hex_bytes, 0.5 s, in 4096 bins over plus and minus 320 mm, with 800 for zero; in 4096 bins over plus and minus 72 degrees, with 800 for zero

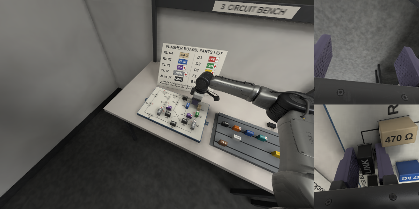R 255 535 448, 0 100 0, -45 0 -89, 27. L -564 291 66, 0 100 0, 43 0 90, 94. Base. Head -25 52. Camera 555, 0 79 62, 100 0 0

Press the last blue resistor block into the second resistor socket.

82A809778800800800B5E800800800800800800000800800800800800
